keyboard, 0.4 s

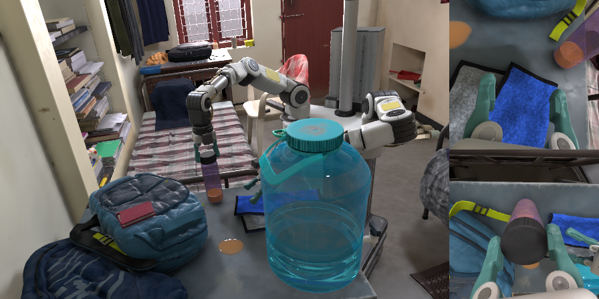R -117 541 1030, 2 100 0, 93 -1 37, 55. L 18 651 943, -76 64 -12, -16 0 99, 72. Camera 717, -5 45 89, 99 11 0

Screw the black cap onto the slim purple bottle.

R> z17 L> x26
